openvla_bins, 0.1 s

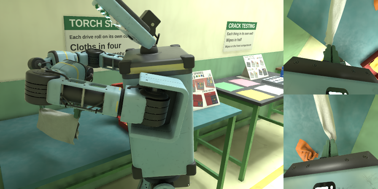R -505 56 1148, 6 98 19, -48 19 -86, 3. L -300 96 1048, -22 92 33, 48 -19 86, 2. Base. Camera 665, 4 -95 -32

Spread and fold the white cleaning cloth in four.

128 128 128 128 128 128 8 128 128 128 128 128 128 8 128 128 128
